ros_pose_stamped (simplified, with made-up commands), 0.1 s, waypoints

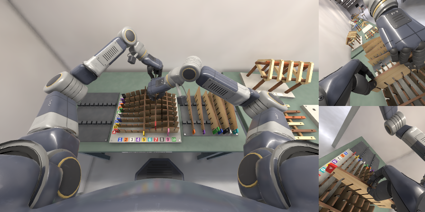R 432 19 228, 19 7 -98, 0 100 7, 1, tips 15 39 124, 24 54 125, 5 55 124, -10 43 56, -22 42 51. L 558 21 238, -5 -1 -100, 0 100 -1, 0, tips 15 -39 124, 16 -54 125, 6 -45 63, -10 -43 56, -22 -42 51. Base. Head 0 57. Camera 105 0 664, 54 0 -84, 0 -100 0
right_pose: {position: {x: 0.4320, y: 0.0194, z: 0.2284}, orientation: {x: 0.006, y: 0.995, z: 0.033, w: 0.097}}
right_gripper: {position: 0.0009}
right_thumb: {thumb_x: 0.0152, thumb_y: 0.0386, thumb_z: 0.1236}
right_index: {index_x: 0.0238, index_y: 0.0541, index_z: 0.1246}
right_middle: {middle_x: 0.0053, middle_y: 0.0549, middle_z: 0.1243}
right_ring: {ring_x: -0.0101, ring_y: 0.0430, ring_z: 0.0557}
right_little: {little_x: -0.0219, little_y: 0.0419, little_z: 0.0512}
left_pose: {position: {x: 0.5582, y: 0.0205, z: 0.2376}, orientation: {x: 0.001, y: -1.000, z: 0.006, w: 0.026}}
left_gripper: {position: 0.0000}
left_thumb: {thumb_x: 0.0153, thumb_y: -0.0388, thumb_z: 0.1235}
left_index: {index_x: 0.0164, index_y: -0.0542, index_z: 0.1249}
left_middle: {middle_x: 0.0062, middle_y: -0.0452, middle_z: 0.0626}
left_ring: {ring_x: -0.0100, ring_y: -0.0426, ring_z: 0.0558}
left_little: {little_x: -0.0221, little_y: -0.0417, little_z: 0.0506}
base: {forward: 0.0000, left: 0.0000, turn_left: 0.000}
head: {pan: 0.001, tilt: 1.000}

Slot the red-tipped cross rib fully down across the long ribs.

right_pose: {position: {x: 0.4319, y: 0.0204, z: 0.2108}, orientation: {x: 0.009, y: 0.995, z: 0.021, w: 0.098}}
right_gripper: {position: 0.0003}
right_thumb: {thumb_x: 0.0181, thumb_y: 0.0550, thumb_z: 0.1173}
right_index: {index_x: 0.0218, index_y: 0.0459, index_z: 0.1215}
right_middle: {middle_x: 0.0051, middle_y: 0.0462, middle_z: 0.1196}
right_ring: {ring_x: -0.0102, ring_y: 0.0433, ring_z: 0.0556}
right_little: {little_x: -0.0215, little_y: 0.0419, little_z: 0.0512}
left_pose: {position: {x: 0.5583, y: 0.0217, z: 0.2187}, orientation: {x: 0.001, y: -0.999, z: 0.018, w: 0.028}}
left_gripper: {position: 0.0008}
left_thumb: {thumb_x: 0.0170, thumb_y: -0.0562, thumb_z: 0.1162}
left_index: {index_x: 0.0191, index_y: -0.0372, index_z: 0.1174}
left_middle: {middle_x: 0.0062, middle_y: -0.0451, middle_z: 0.0624}
left_ring: {ring_x: -0.0095, ring_y: -0.0414, ring_z: 0.0567}
left_little: {little_x: -0.0213, little_y: -0.0409, little_z: 0.0521}
base: {forward: 0.0000, left: -0.0001, turn_left: 0.000}
head: {pan: -0.003, tilt: 0.994}
